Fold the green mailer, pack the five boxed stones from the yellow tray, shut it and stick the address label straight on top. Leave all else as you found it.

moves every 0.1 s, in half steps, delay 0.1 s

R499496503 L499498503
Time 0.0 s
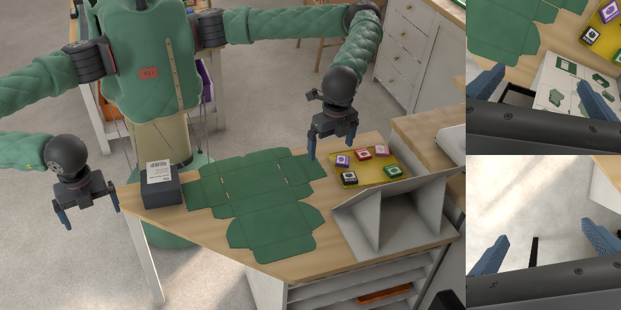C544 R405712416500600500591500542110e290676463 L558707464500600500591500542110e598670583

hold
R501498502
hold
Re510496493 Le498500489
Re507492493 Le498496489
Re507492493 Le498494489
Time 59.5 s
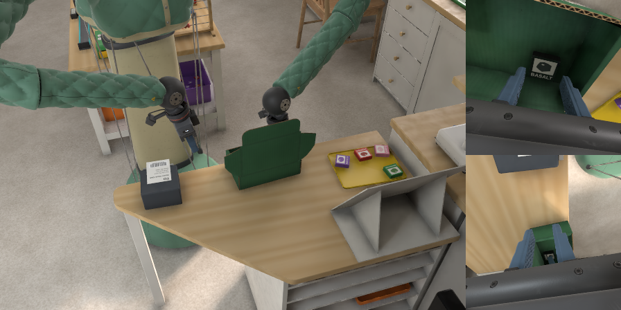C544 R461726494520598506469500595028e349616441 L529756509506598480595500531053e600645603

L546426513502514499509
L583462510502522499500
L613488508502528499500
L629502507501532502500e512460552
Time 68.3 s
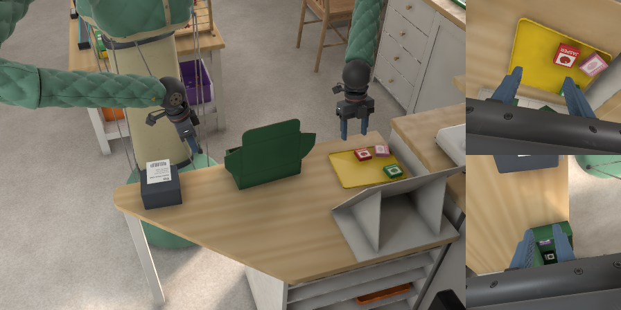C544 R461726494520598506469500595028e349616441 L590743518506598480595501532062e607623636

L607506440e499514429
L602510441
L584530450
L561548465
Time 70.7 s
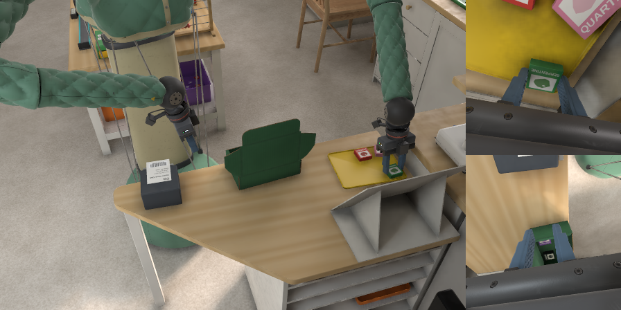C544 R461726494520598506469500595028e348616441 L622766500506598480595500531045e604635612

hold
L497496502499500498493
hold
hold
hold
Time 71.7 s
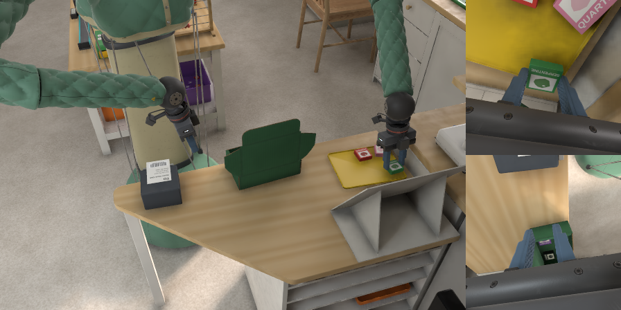C544 R461726494520598506469500595028e348616441 L621759500507598480595500531045e605632616

L397438522
L376466526
L369482526501500502500
L369492530e498506494
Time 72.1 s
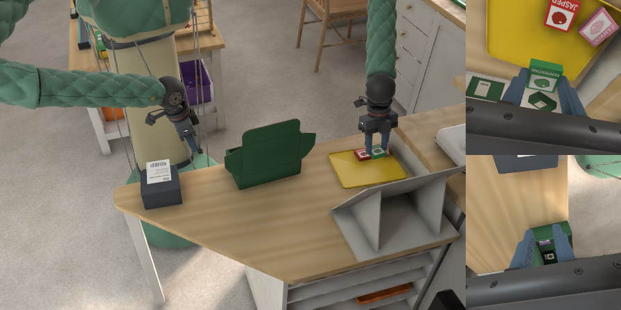C544 R461726494520598506469500595028e348616441 L606746503507598479595500531045e607625623

L367492530e499506491
L367492530e497512485
L367492530e497518481
L367492530e496520476
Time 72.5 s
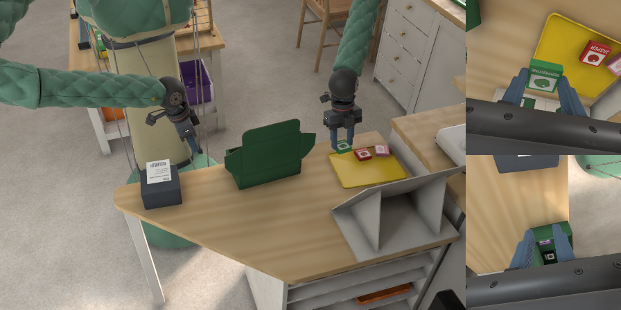C544 R461726494520598506469500595028e349616441 L576745510507598480595500531045e607626625

L369492530e495522467
L371492529e493526459
L369494530e491530453
L375500529500502500500
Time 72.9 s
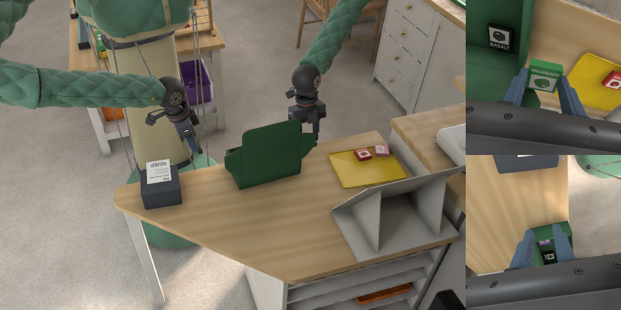C544 R461726494520598506469500595028e349616441 L549744516507598480595500531045e606630620

L388512525
L423548517
L462582508e482552457
L486590504e483546466
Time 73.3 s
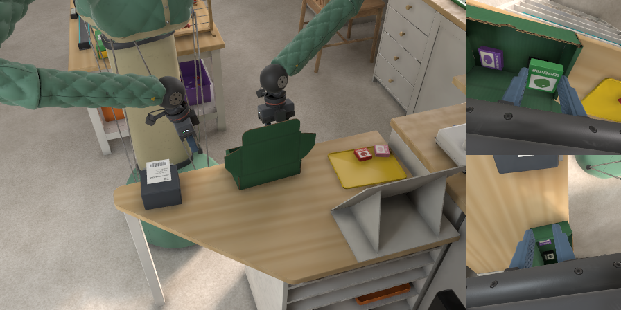C544 R461726494520598506469500595028e349616441 L527748521507598480595500531045e603639612

L497570502e486534475
L497550502
L498534501500500500510
L498514501500500500508
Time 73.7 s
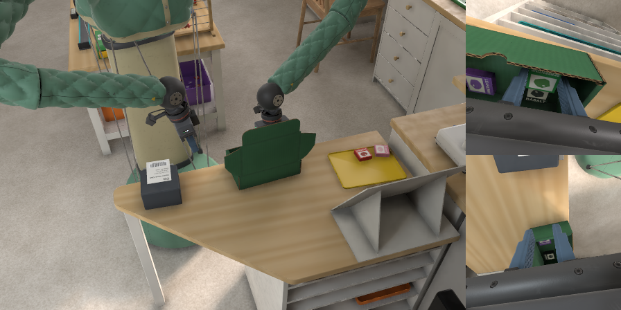C544 R461726494520598506469500595028e349616441 L525763521506598480595500531045e600647608

hold
hold
hold
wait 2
L497482502
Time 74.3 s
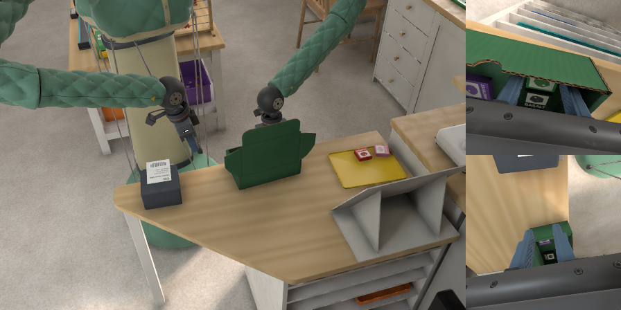C544 R461726494520598506469500595028e349616441 L525766521506598480595500531053e600648607

L496462505
L495428510
L497406514e516456521
L518406512500502500500e519446529
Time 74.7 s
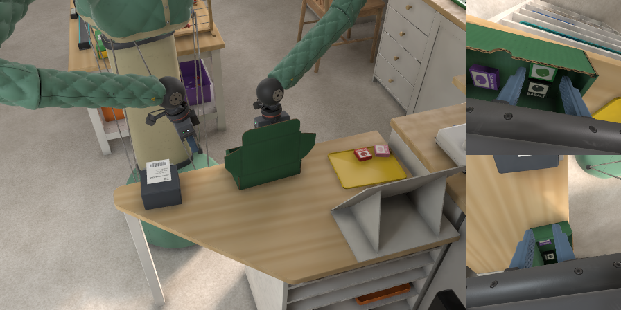C544 R461726494520598506469500595028e349616441 L525759522506598480595500531053e601645610

L543426510500506500505e519444540
L581460507500510500500e516450554
L610484505500514500500e511454557
L625498502502514499500
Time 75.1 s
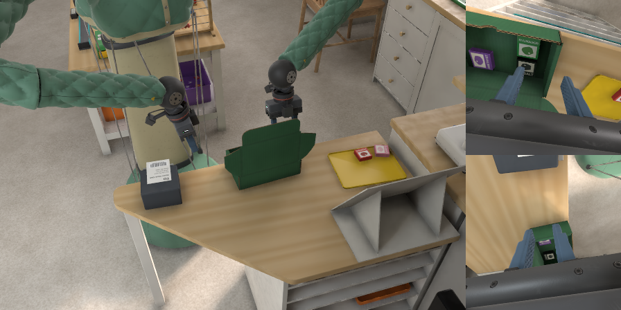C544 R461726494520598506469500595028e349616441 L537744524505598479597500526058e605633620

L628500503502516499500
L628500503500516500500
L626498504500516500500e502474537
L625496502500514500500e502476525
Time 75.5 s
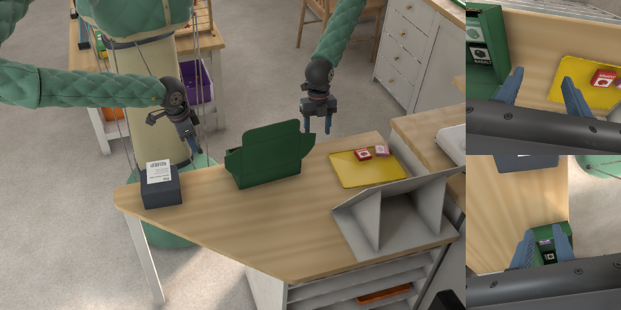C544 R461726494520598506469500595028e349616441 L565745524502598480599501514058e607625633

L630498502500514500500e502478518
L631500503499516498500
L626500504499516498500
L626498504499516498500
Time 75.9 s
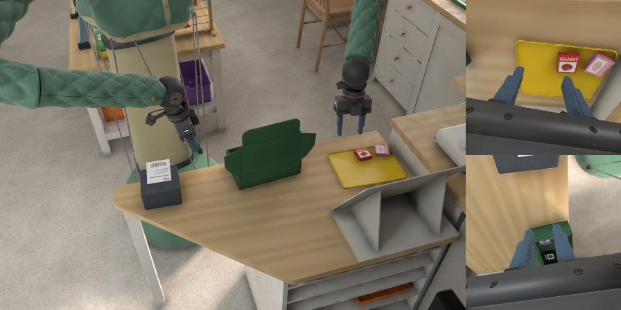C544 R461726494520598506469500595028e349616441 L588745525500598479600501504058e607620640

L623502501500516500500
L603522500500516500500e502510470
L569544500499514498500e502518456
L539550501501510497500
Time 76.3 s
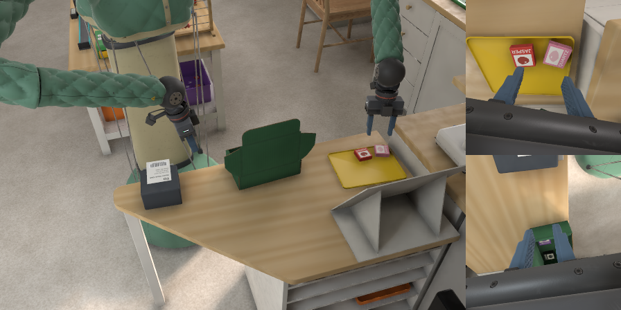C544 R461726494520598506469500595028e348616441 L615749525497598479600501492058e607620640

L514540503501506497500
L498518501
hold
L497496502
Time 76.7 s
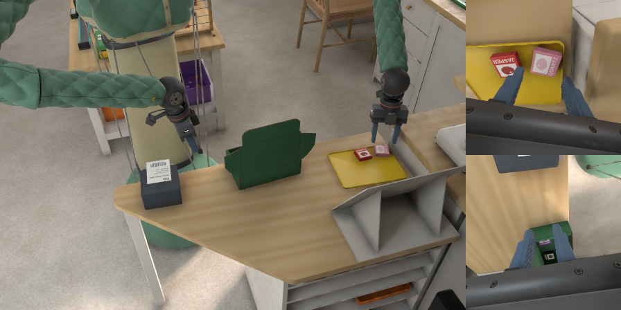C544 R461726494520598506469500595028e348616441 L619756525497598479599500488058e607623636

hold
hold
hold
hold
L497496499
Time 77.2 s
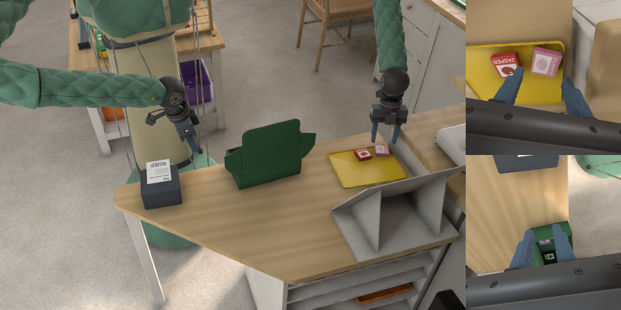C544 R461726494520598506469500595028e348616441 L619756525497598479599500488058e607623636

hold
hold
hold
L498506501
L498518501
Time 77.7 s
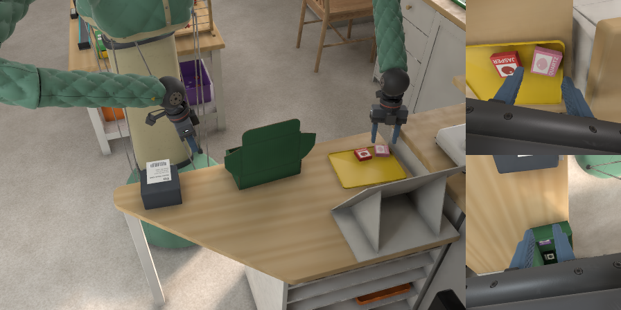C544 R461726494520598506469500595028e348616441 L619757525497598479599500488058e607624636

L498530501
L497534502
L497532502
L497522502
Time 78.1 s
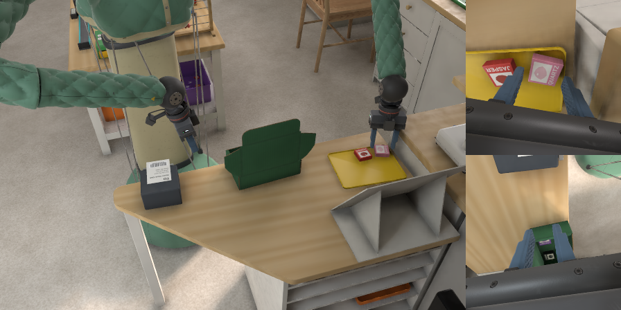C544 R461726494520598506469500595028e348616441 L619764525497598479599500488058e606626633

L497510502
hold
hold
L498496501500500500481
hold
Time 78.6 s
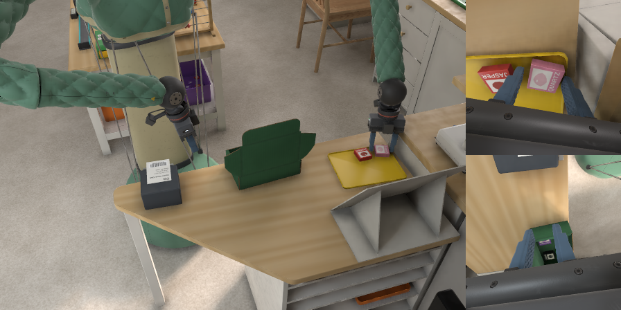C544 R461726494520598506469500595028e348616441 L619766525497598479599500488058e606628631

hold
hold
hold
hold
L498480501500500500493
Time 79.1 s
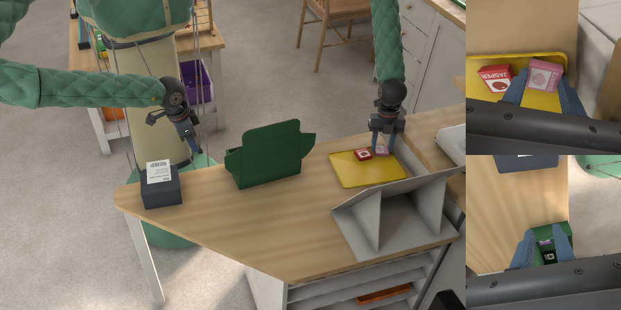C544 R461726494520598506469500595028e348616441 L619766525497598479599500488045e606628631

L496462501
L484432498e502478511
L466412498e503466519
L434414493500496500500
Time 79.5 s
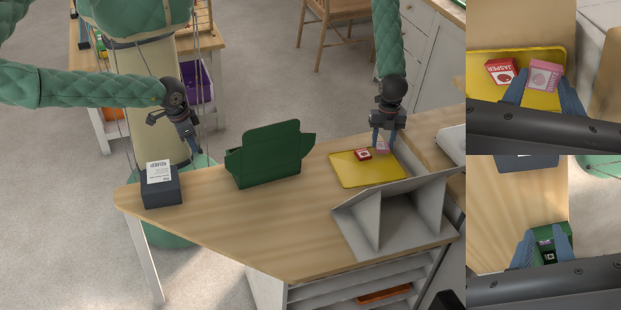C544 R461726494520598506469500595028e348616441 L618760525497598479599500488045e607625635

L405438493500492500500
L383462488500488500500
L375482488501488502500e501508473
L371494486501488502500e502514458
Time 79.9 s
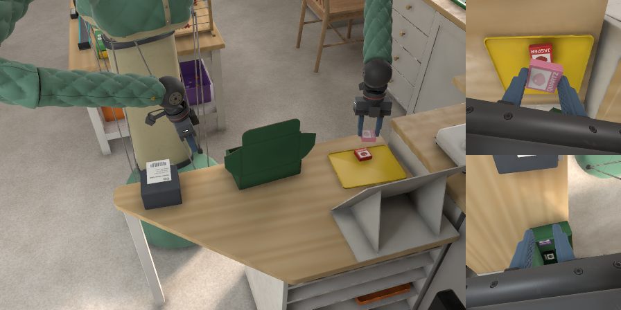C544 R461726494520598506470500595028e348616441 L601746523499598479600500493045e607620639

L371494486500486500500e501516454
L371492489500486500500e500520452
L372492490500486500500e498524446
L369492490500486500500e497526437
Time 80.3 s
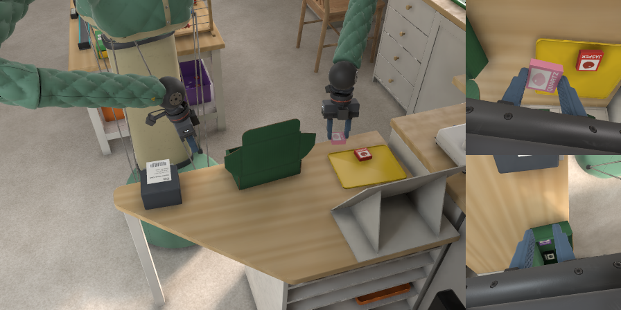C544 R461726494520598506469500595028e349616441 L575745520501598479600500503045e607623633

L369492490500486500500
L373492487501488502500
L371494489501488502500
L373492487500486500500e486542416
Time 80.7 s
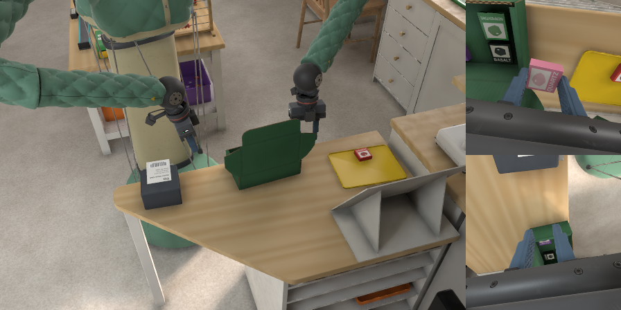C544 R461726494520598506469500595028e349616441 L548744518503598480599500513045e606629622

L371492489500486500500e481544408
L370492487500486500500e476546404
L375494488500488500500e469550405
L384504490498488501500e466554410
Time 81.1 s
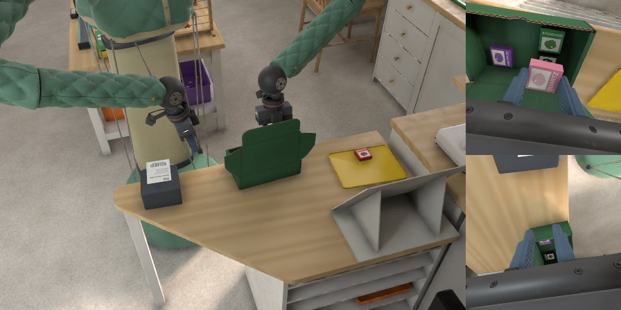C544 R461726494520598506469500595028e349616441 L525743515504598480598500522045e602638605

L397520493497488499500e461560418
L433556496e464560440
L467584497500498500500e467558464
L491588501e476546482
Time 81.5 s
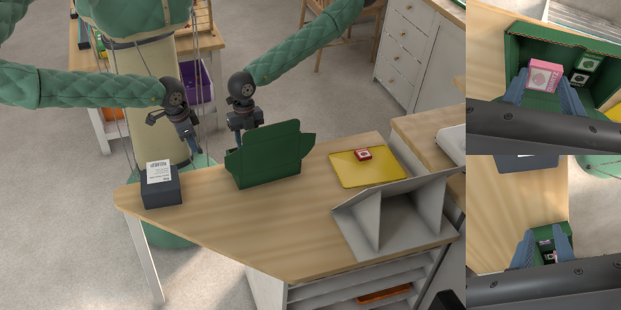C544 R461726494520598506469500595028e349616441 L502748513506598480595500530045e595649590

L498568504
L499544503
L498530501500500500510
L500514500500500500508
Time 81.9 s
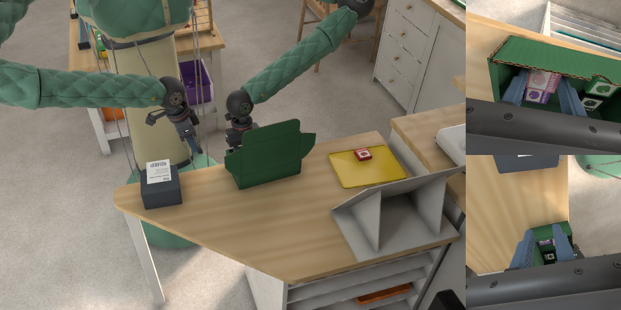C544 R461726494520598506469500595028e349616441 L501764513506598480595500530045e592657588

hold
hold
hold
L498498501
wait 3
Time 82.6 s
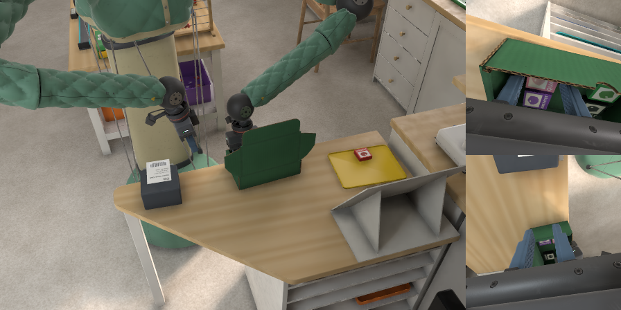C544 R461726494520598506469500595028e349616441 L501766513506598480595501530053e591658588

L498482504
L497464507
L497432509e513466498
L498408511e518456502
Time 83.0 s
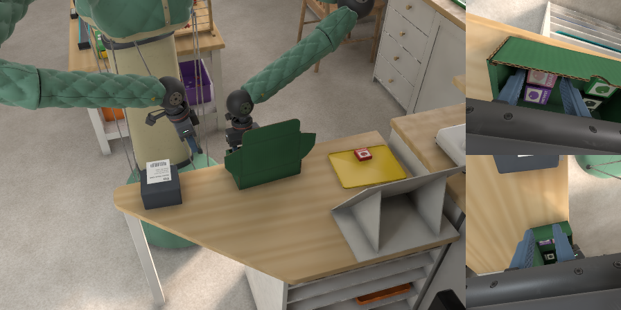C544 R461726494520598506469500595028e349616441 L501762514506598480595501530053e592657589

L510406512e523450514
L535426513500500500509e527448530
L571454511
L602484510
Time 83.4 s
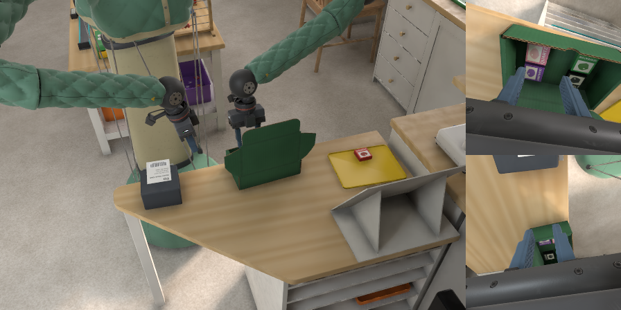C544 R461726494520598506469500595028e349616441 L506745516506598479595501530062e597647593

L620498508502502499500
L624500508e522456571
L624500508e519454566
L624500508e515460564
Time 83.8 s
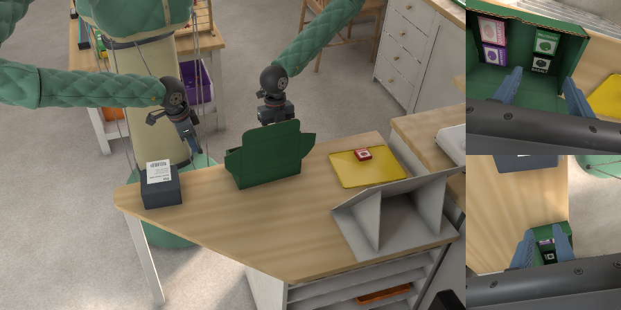C544 R461726494520598506469500595028e349616441 L530744517506598480596500529062e603637610

L626498506499502498500e512464559
L621498507e508472552
L624496508e506472546
L622498509500502500500e503476538
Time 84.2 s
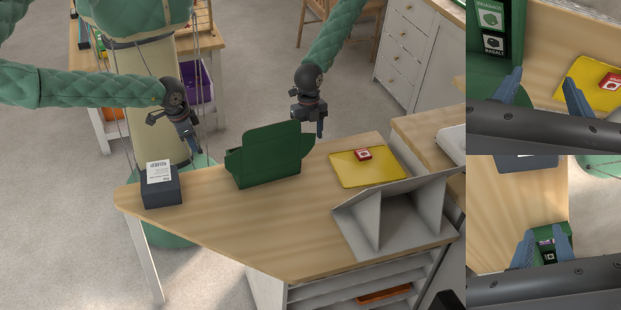C544 R461726494520598506469500595028e349616441 L557745518506598480596500528062e606629625

L626500506e503480534
L624498508e502482525
L620500508
L619504506500502500500
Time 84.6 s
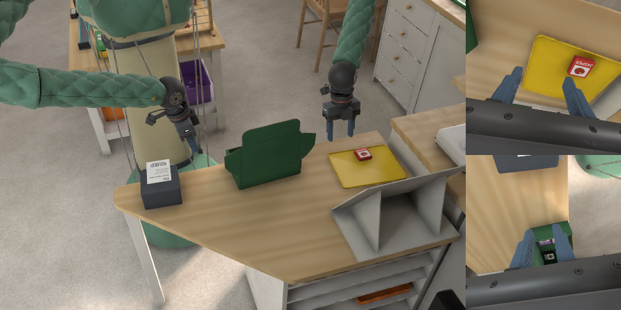C544 R461726494520598506469500595028e349616441 L583745520505598480596500527062e607624634

L597526506
L568544506499502498500
L533548503
L510536501
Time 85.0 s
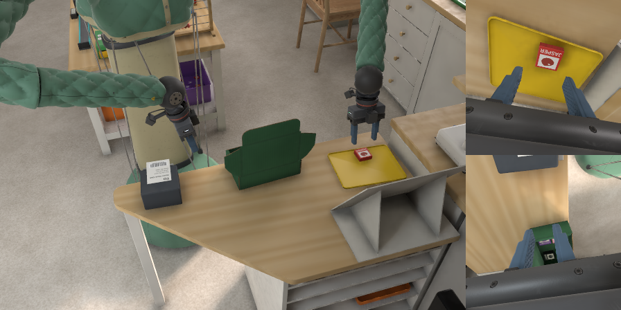C544 R461726494520598506469500595028e348616441 L600751521505598480597501526062e607624636

L498518501
hold
hold
hold
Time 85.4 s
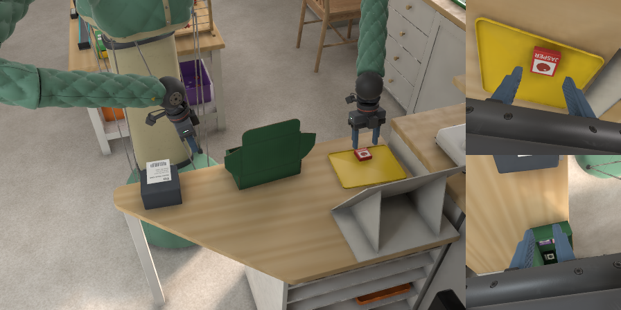C544 R461726494520598506469500595028e348616441 L602756521505598479597500526062e606626634

L497506499e500504471
L497520499e499510469
L498530501
L499536503
